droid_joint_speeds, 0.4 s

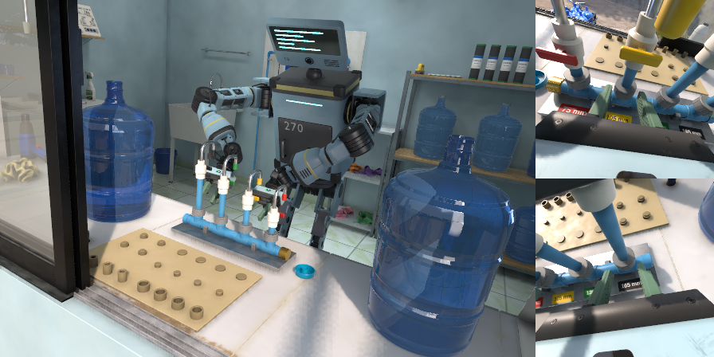R joints 107 25 -122 96 30 -56 105, 605 -130 115, 71 0 -70, -1 -100 -1, 44. L joints 99 15 -124 92 6 -71 122, 605 73 111, 91 0 -42, 1 -100 1, 44. Torso joints 471. Base. Camera 1645 670 608, -84 -45 -29, -50 86 10

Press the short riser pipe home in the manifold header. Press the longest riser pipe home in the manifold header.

[0.01, -0.09, -0.01, -0.25, 0.11, 0.14, -0.09, 0.60, -0.03, -0.07, 0.04, -0.26, 0.02, 0.13, -0.03, 0.60, 0.000, 0.000, 0.000, 0.000]
